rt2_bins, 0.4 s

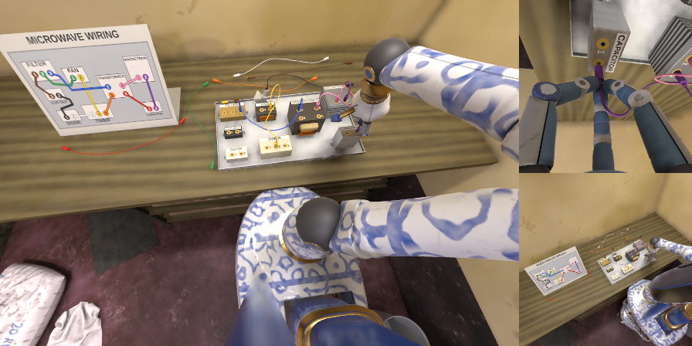R 344 -211 971, 16 -34 -93, 93 -26 26, 3, tips 0 -18 145, 4 2 149, -5 -4 147. Base. Head -7 66. Camera -1 144 1454, 41 -5 -91, -12 -99 0

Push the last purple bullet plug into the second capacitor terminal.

0 128 128 125 128 128 128 240 128 130 127 126 127 126 130 127 126 128 128 128 128 128
